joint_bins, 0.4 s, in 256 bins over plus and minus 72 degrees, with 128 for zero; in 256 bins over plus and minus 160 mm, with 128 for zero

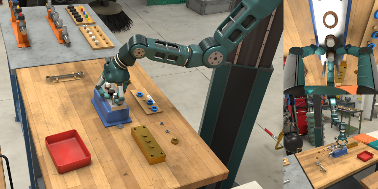R joints 73 25 76 -10 -62 -165, 209 -492 83, 0 0 -100, -5 100 0, 33, tips 0 -25 137, 22 12 136, -22 13 136. Torso joints 837. Base. Camera 1231 -281 807, -83 -9 -55, -17 98 9

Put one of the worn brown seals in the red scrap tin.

128 128 128 128 128 128 13 128 131 128 124 126 128 132 126 128 128 128 128 128
